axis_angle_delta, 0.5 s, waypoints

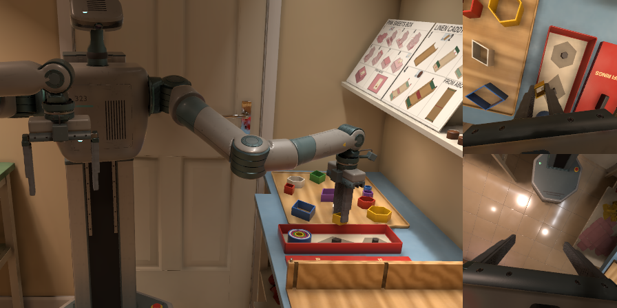R 510 -114 274, 0 0 -100, 0 100 0, 128. L 431 697 71, 0 0 -100, 99 11 0, 26. Base. Camera 1619 -95 694, -90 32 -30, 32 95 4

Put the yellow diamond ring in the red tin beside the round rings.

right position: 0.0 0.0 0.0; rotation: 0.81 -0.59 0.02 0.1
left position: 4.2 -3.2 -0.4; rotation: 0.00 -0.04 1.00 13.2; gripper: 1.8
base: 0.0 0.0 0.0
